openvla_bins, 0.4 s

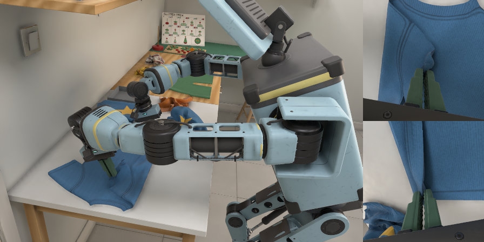R -115 51 1238, 31 86 41, -94 21 29, 5. L -239 177 968, 32 85 41, -93 22 29, 5. Base. Camera 691, 9 -87 -49

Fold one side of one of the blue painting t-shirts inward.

127 131 130 128 130 124 15 125 138 134 127 130 125 14 128 128 128
